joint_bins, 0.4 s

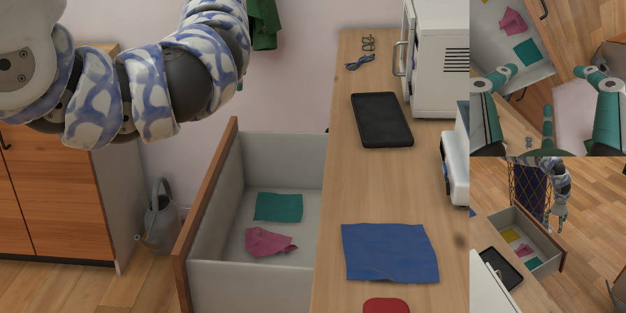R joints 12 31 -33 3 4 -35 -22, 707 268 1019, -1 0 -100, 23 97 0, 97, tips 0 -61 147, 47 27 147, -47 27 147. Torso joints 582. Camera -9 -840 1557, 47 73 -50, 81 -58 -8

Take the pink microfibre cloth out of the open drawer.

150 126 121 123 122 136 142 116 128 137 128 118 122 128 138 122 128 128
